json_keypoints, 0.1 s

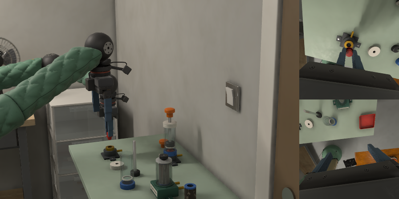R 576 -618 321, 0 0 -100, 0 -100 0, 110. L 732 -205 106, 0 0 -100, 0 -100 0, 20. Camera 156 -1962 724, 39 89 -25, 91 -40 -2
{"right": {"points": [575.7, -618.0, 441.2, 575.6, -553.0, 321.2, 575.5, -683.0, 321.3]}, "left": {"points": [731.9, -205.2, 225.7, 731.8, -225.3, 105.7, 731.8, -185.6, 105.7]}}

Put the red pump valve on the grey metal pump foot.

{"right": {"points": [575.5, -617.8, 441.3, 575.5, -552.9, 321.3, 575.4, -682.9, 321.4]}, "left": {"points": [732.0, -205.0, 223.7, 732.0, -215.3, 103.8, 732.0, -195.3, 103.7]}}
